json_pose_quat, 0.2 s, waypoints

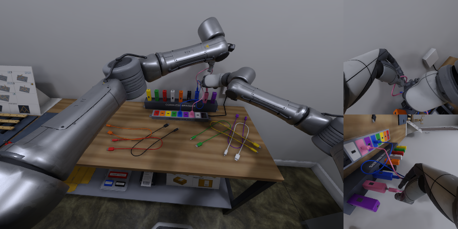R 818 -154 180, 81 0 -58, 3 100 4, 7, tips 16 34 135, 17 67 136, 7 47 80, -11 44 71. L 808 -153 279, 13 -4 -99, -94 31 -14, 0, tips 19 -47 123, 20 -57 124, 7 -49 68, -11 -47 60. Base. Head 4 42. Camera 140 4 557, 73 6 -68, 7 -100 0
{"right": {"position": [0.818, -0.154, 0.180], "rotation": [0.456, 0.021, 0.890, 0.010], "gripper": 0.007, "thumb": [0.016, 0.034, 0.135], "index": [0.017, 0.067, 0.136], "middle": [0.007, 0.047, 0.080], "ring": [-0.011, 0.044, 0.071]}, "left": {"position": [0.808, -0.153, 0.279], "rotation": [0.043, -0.586, 0.807, -0.055], "gripper": 0.000, "thumb": [0.019, -0.047, 0.123], "index": [0.020, -0.057, 0.124], "middle": [0.007, -0.049, 0.068], "ring": [-0.011, -0.047, 0.060]}, "base": [0.000, 0.000, 0.000], "head": [0.074, 0.737]}

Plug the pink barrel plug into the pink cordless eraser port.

{"right": {"gripper": 0.001, "thumb": [0.017, 0.040, 0.135], "index": [0.017, 0.062, 0.136], "middle": [0.007, 0.047, 0.081]}, "left": {"thumb": [0.020, -0.057, 0.118], "index": [0.022, -0.046, 0.118]}, "head": [0.073, 0.737]}
